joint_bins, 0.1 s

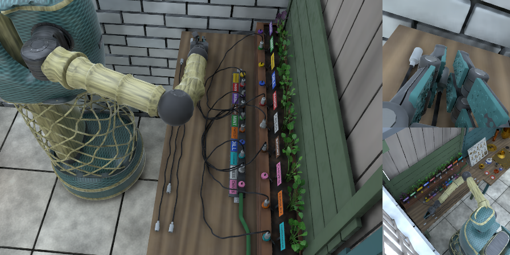R joints 93 26 63 113 111 2 -29, 611 218 55, 2 90 -43, 100 -2 -1, 13. Torso joints 597. Base. Camera 649 -1117 1246, -3 57 -82, 100 6 0

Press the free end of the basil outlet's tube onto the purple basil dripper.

142 122 116 131 133 119 136 0 128 128 128 128
